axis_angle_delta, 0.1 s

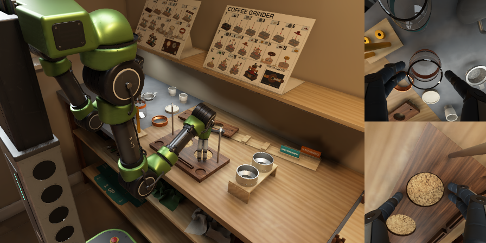R 504 -167 858, 0 -1 -100, -79 -61 1, 91, tips 0 -55 146, 12 53 147, -12 55 147. L 515 334 940, 0 0 -100, 61 80 0, 79, tips 0 48 146, 12 -48 147, -12 -48 147. Base. Camera -250 -837 1623, 58 62 -52, 73 -68 0

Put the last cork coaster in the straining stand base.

right position: 0.0 0.0 0.3; rotation: 0.70 -0.71 -0.04 0.1; gripper: 9.2; thumb: 0.0 -0.1 0.0; index: 0.0 0.0 0.0; middle: 0.0 -0.1 0.0
left gripper: 7.9; thumb: 0.0 0.0 0.0; index: 0.0 0.1 0.0; middle: 0.0 0.0 0.0
base: 0.0 0.0 0.0
